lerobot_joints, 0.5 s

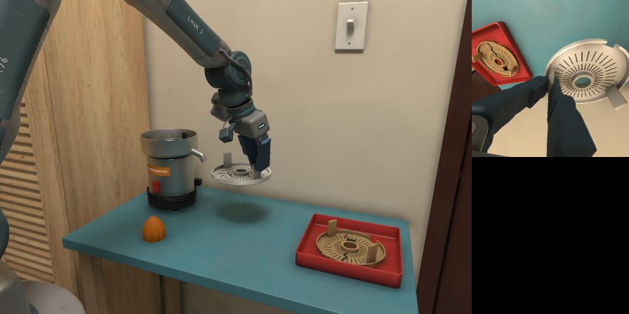R joints 28 21 105 -7 33 16, 550 -299 176, 29 -23 -93, 63 78 0, 5. Torso joints 43. Camera -249 -461 439, 92 26 -28, 27 -96 0
{"j1.pos": 28.3, "j2.pos": 20.6, "j3.pos": 105.1, "j4.pos": -7.1, "j5.pos": 33.2, "j6.pos": 15.9, "grip.pos": 5, "t1.pos": 43.0}

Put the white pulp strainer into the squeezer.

{"j1.pos": 19.5, "j2.pos": 15.8, "j3.pos": 96.3, "j4.pos": -4.8, "j5.pos": 47.5, "j6.pos": 12.4, "grip.pos": 0, "t1.pos": 42.9}
